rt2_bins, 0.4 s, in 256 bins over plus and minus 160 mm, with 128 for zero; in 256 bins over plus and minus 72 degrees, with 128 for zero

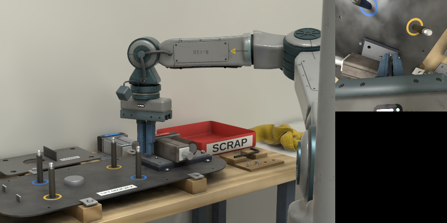R 598 44 868, 0 0 -100, 82 57 0, 8. Camera -496 608 1192, 85 -48 -19, -49 -87 0

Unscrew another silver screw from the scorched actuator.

0 128 128 127 129 128 219 255
